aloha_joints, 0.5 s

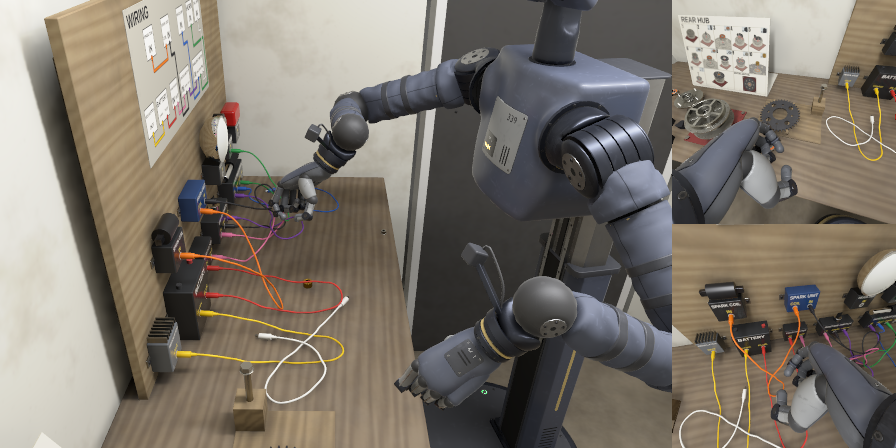R joints 63 35 -72 121 34 -94 130, 524 -66 217, 23 49 -84, 73 -66 -18, 11, tips 17 28 107, 17 66 108, 6 43 74, -10 41 66, -21 39 59. L joints -22 42 35 130 64 -81 41, 382 360 191, 4 -53 -84, -92 -34 17, 10, tips 18 -29 107, 17 -65 108, 7 -43 74, -10 -40 66, -21 -39 59. Torso joints 754. Base. Camera 621 894 781, -17 -84 -51, -98 19 1
[-0.388, 0.728, 0.618, 2.268, 1.125, -1.412, 0.717, 0.11, 0.018, -0.029, 0.107, 0.017, -0.065, 0.108, 0.007, -0.043, 0.074, -0.010, -0.040, 0.066, -0.021, -0.039, 0.059, 1.108, 0.610, -1.264, 2.105, 0.595, -1.638, 2.265, 0.12, 0.017, 0.028, 0.107, 0.017, 0.066, 0.108, 0.006, 0.043, 0.074, -0.010, 0.041, 0.066, -0.021, 0.039, 0.059, 0.754, 0.000, 0.000, 0.000]

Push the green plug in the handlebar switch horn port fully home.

[-0.389, 0.727, 0.618, 2.267, 1.124, -1.410, 0.714, 0.11, 0.018, -0.028, 0.106, 0.017, -0.065, 0.108, 0.007, -0.043, 0.074, -0.010, -0.041, 0.067, -0.021, -0.039, 0.060, 1.028, 0.866, -1.174, 2.198, 0.662, -1.647, 2.389, 0.12, 0.017, 0.028, 0.107, 0.018, 0.065, 0.108, 0.006, 0.044, 0.074, -0.010, 0.040, 0.066, -0.021, 0.039, 0.059, 0.755, 0.000, 0.000, 0.000]
